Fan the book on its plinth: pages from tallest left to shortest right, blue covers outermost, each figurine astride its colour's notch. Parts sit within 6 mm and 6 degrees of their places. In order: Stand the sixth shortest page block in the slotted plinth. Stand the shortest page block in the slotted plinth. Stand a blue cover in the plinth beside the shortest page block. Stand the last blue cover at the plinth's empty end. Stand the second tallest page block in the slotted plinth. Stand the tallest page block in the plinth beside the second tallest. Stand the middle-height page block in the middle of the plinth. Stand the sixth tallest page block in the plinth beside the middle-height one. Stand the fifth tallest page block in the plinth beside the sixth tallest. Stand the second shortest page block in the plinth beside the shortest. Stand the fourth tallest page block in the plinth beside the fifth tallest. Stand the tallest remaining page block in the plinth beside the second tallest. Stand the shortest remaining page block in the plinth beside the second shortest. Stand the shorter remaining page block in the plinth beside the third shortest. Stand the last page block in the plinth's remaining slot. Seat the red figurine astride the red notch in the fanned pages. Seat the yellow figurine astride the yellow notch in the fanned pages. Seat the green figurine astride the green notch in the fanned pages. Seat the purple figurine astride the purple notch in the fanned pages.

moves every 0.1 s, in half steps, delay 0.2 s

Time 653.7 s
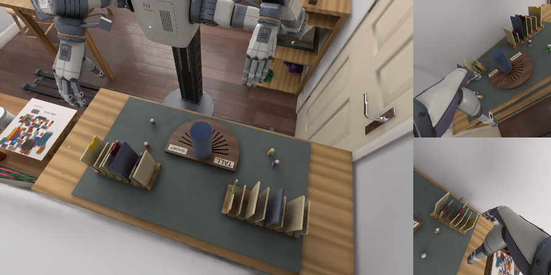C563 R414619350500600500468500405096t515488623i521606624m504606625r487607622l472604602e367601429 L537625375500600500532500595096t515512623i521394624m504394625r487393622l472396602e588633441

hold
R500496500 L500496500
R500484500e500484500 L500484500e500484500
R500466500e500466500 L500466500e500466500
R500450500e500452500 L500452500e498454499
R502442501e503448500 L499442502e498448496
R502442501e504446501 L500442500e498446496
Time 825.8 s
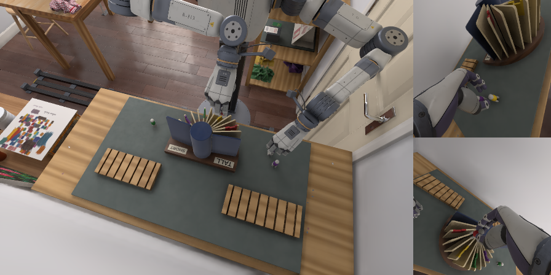C563 R516635342500600500464500407005t515536624i524556626m506556625r490543557l479542552e448579399 L567679329500600500582500557025t515473625i523433626m507433625r490460566l479461560e650620394

R521520491500514500500e533522486
R507510495498508499500
R501504498
hold
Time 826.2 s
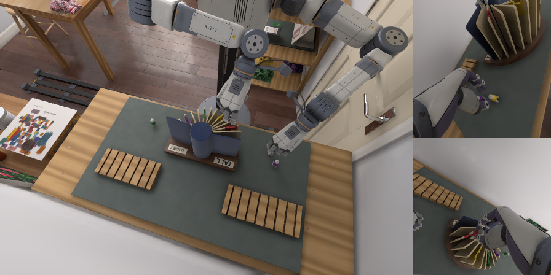C563 R523640339499600500449500414005t515536624i524556626m506556625r490543557l479542552e460582395 L567679329500600500582500557025t515473625i523433626m507433625r490460566l479461560e650620394

hold
hold
R500510500500498497500
R499520502500498494500
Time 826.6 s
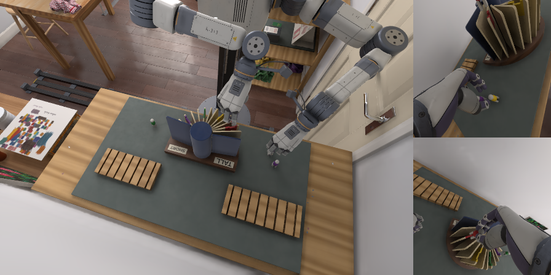C563 R523641338500600499448499415005t515536624i524556626m506556625r490543557l479542552e460583395 L567679329500600500582500557025t515473625i523433626m507433625r490460566l479461560e650620394

R499524502
R500520500
R500520500
R500518500
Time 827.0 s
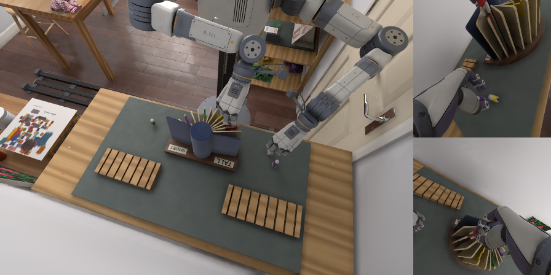C563 R523644339502600499449500414005t515536624i524556626m506556625r490543557l479542552e459585394 L567679329500600500582500557025t515473625i523433626m507433625r490460566l479461560e650620394

R500512500i499496499
hold
hold
hold
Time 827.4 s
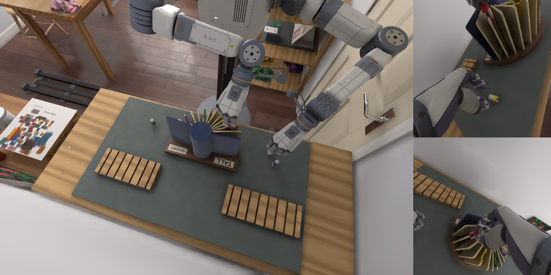C563 R523647339502600499449500414005t515536624i524556626m506556625r490543557l479542552e459587394 L567679329500600500582500557025t515473625i523433626m507433625r490460566l479461560e650620394

R501506498
R501512498500498500500 L500504500
R498512499 L502526501500494500500
R496506499 L502548501502488501500
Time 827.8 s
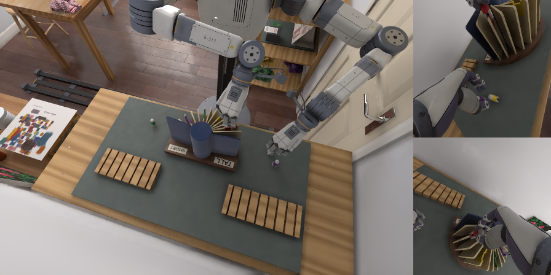C563 R523648338502600499449500414005t515536624i524555626m506556625r490543557l479542552e459588394 L567679329500600500582500557025t515473625i523433626m507433625r490460566l479461560e650620394

R498504499498500509500e508512496 L502550501
R504506501497500516500e522518493 L500538500500496500500e495506496
R507506501497500513500 L500520500
hold
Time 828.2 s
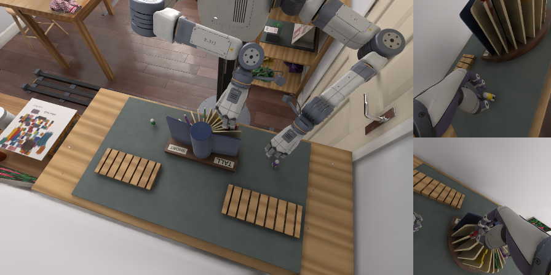C563 R522649338499600498450498414005t515536624i524555626m506556625r490543557l479542552e459589394 L567687329500600501579500561025t515473625i523433626m507433625r490460566l479461560e649622394

hold
Rt500504499i499498499m500498499 Lt500493500i500505500m500505500
Rt500501500i500499500m500499500
Rt500499500i500501500m500501500 Lt500493500i500506500m500505500
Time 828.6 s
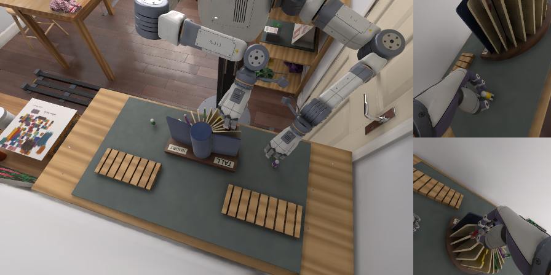C563 R523650338495600497450495414005t515536624i524555626m506556625r490543557l479542552e462591393 L567689330500600500579500561025t514473625i523433626m507433625r490460566l479461560e649622394

Rt500497500i500503500m500503500 Lt500494500i500506500m500505500
Rt500495500i500505500m500506500 Lt500494500i500506500m500505500
Rt500493500i500510500m500508500r500500503l500500502 L500500500t500494500i500506500m500505500
Rt500496500i500507500r500500504l500500503 Lt501497499i500502499m500501499
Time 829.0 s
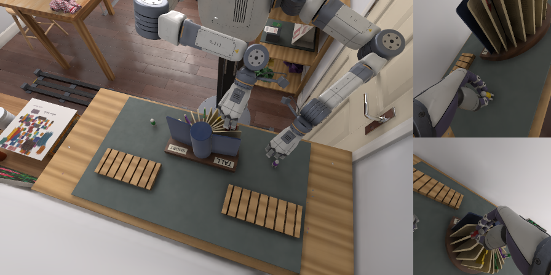C563 R523650338495600497450495414009t515534624i524557626m506558625r490543557l479542552e462591393 L567689329500600500579500561009t515465625i524440626m507440625r490460566l479461560e649622394

Rt500499500i500503500m501503500r500499503l500499504 Lt501493497i499503498m499502498r500500499l500500499
Rr500497504l501498505 Lt502489496i499505498m499504498r500500497l501500497
Rr500498504 Lt501489496
Rr500499505 Li499506498m500505498r500500497l501499497
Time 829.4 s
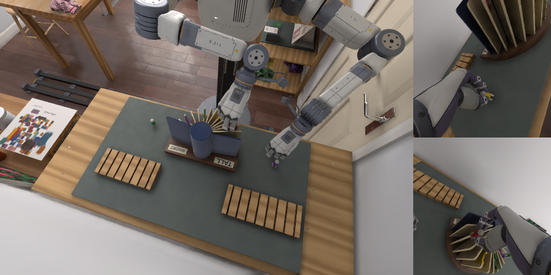C563 R523650338495600497450495414021t515529624i524565626m506565626r490542561l478541555e461591393 L567689329500600500579500561006t515463625i524442625m506441625r490460565l478461559e649622394

R500490500r500500502l500500502e501506498 L500492500r500500497l501499497
R500478500r500500502e494506500 L500484500r500500497
R500458500e494504500 L500470500r500500497l500500498
R495446503t500497500i500503500m500503500l500499500 L499462502r500500497l500500498
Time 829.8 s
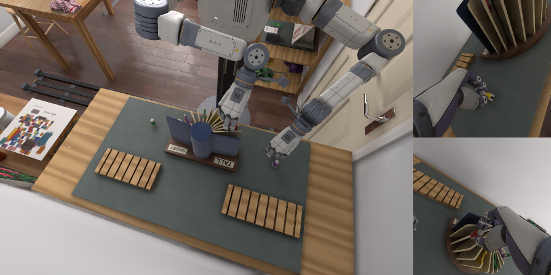C563 R523649338495600497450495414020t515529624i524564626m506565626r490540565l479540559e461591393 L567688329500600500579500561004t515462624i524443625m506442625r490460561l479460555e649622394

R470456517500496500500 L487450510500506500500
R442480532501490498500 L472440521500514500500r500499498l500499498
R417508545501488498500 L453428534500520500500
R408526550501488498500e392508537 L438420542500522500500
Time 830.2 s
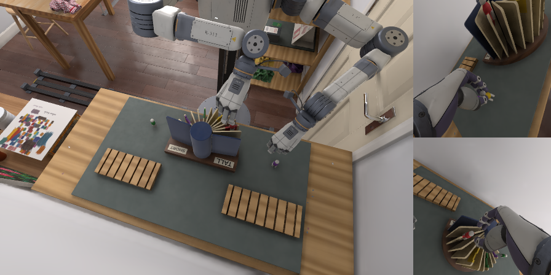C563 R520640340495600497451495413025t515527624i524567626m507567626r490540566l478539559e458590394 L566680331500600500581500559004t515462624i524443625m506442625r491460558l479460553e650620394

R406536552501488498500e394512544 L431418547501524498500r499499499l500499499
R410540550501490498500e398518550 L432418550501524498500
R412542548503490500500e401526555 L429422550500524500500
R410544547503490500500e404524563 L427424549502524501500t501491497r500499499
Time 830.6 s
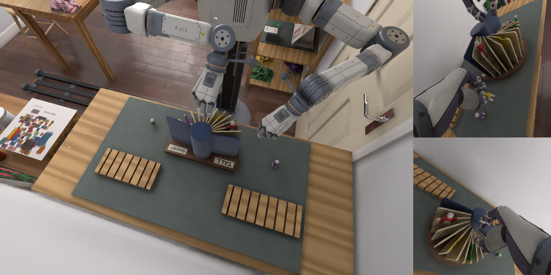C563 R501645350496600497459496409026t515526624i524567626m507568626r490540566l478539559e437591400 L554664339500600500589500546004t515462624i524443625m506442625r490459557l478459552e647617391

R407544544503490500500e409526570 L421428546502524501500
R406546543501490498500e411524580 L416430544500526500500
R405544538501490498500e415522588 L408440537500526500500
R403546533501490498500e423526594 L403454531501526498500e413484439
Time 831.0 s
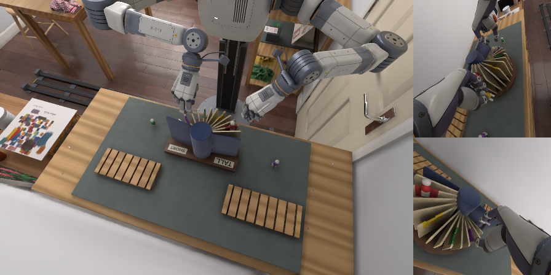C563 R486653358497600498465497407026t515526624i524567626m507568626r490540566l478539559e418596413 L541650347500600500595500532004t515462624i524443625m506442625r490458556l478458551e640615382

R402546522501490498500e434526593 L408482519501526498500e416492447
R402550514501488498500e443526596 L420510508500526500500e426502461
R403550507501488498500e451522592 L449528499502518501500
R405552504501490498500 L475530495502512501500
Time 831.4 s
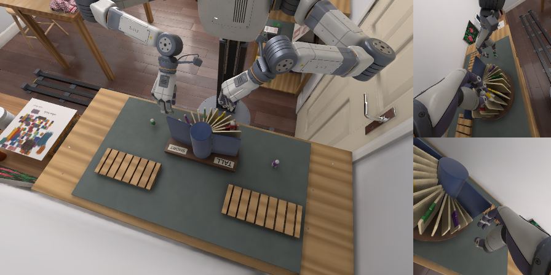C563 R466662365498600498471498404026t515526624i524567626m507568626r490540566l478539559e402601431 L522641354501600500599499514004t515462624i524443625m506442625r490458556l478458551e624612370

R419550502501490498500 L494520498
R435550502500490500500 L500510500499502502500
R456540499500492500500
R472530499
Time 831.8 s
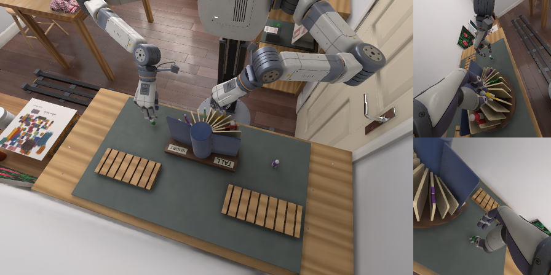C563 R447673366500600500479500402026t515526624i524567626m507568626r490540566l478539559e394606447 L515646353501600501600499504004t515462624i524443625m506442625r490458556l478458551e617614367

R486516498
hold
hold
hold
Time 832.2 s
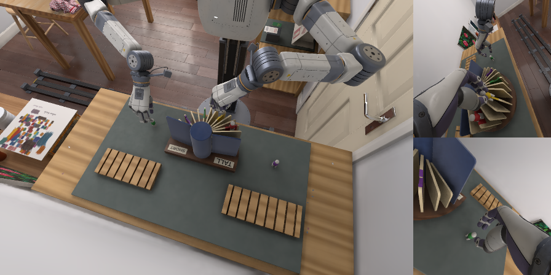C563 R440679366500600500483500402026t515526624i524567626m507568626r490540566l478539559e393608452 L515646353500600500600500504004t515462624i524443625m506442625r490458556l478458551e617614368

L500508500503488497500
L500518500507480495500
L500520500505484497500
L500520500
L502518501
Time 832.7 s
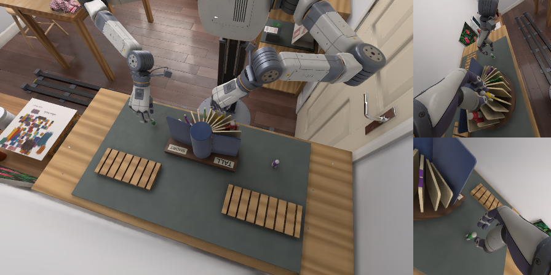C563 R441679366500600500482500402026t515526624i524567626m507568626r490540566l478539559e393608452 L515648353502600502599498511004t515462624i524443625m506442625r490458556l478458551e617614367

L502518501
L500512500
hold
hold
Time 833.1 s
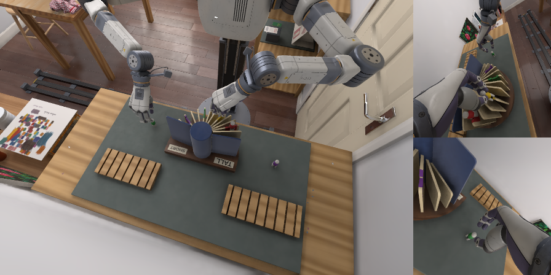C563 R441679366500600500482500402026t515526624i524567626m507568626r490540566l478539559e393608452 L515652354502600503599497514004t515462624i524443625m506442625r490458556l478458551e618616368

hold
L500506500
R500504500 L500512500
R499526502500498500500 L500512497
R499546502501496498500 L498506496498498499500
